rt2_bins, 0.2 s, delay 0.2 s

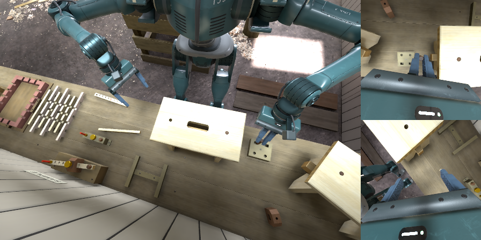R 376 -204 271, 21 37 -91, 88 -48 0, 97. L 461 283 242, 41 -11 -90, -27 -96 0, 10. Base. Camera 637 88 826, -31 -16 -94, -22 97 -9

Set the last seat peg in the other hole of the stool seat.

0 128 128 128 128 128 128 31 125 93 134 128 128 124 255 128 128 128
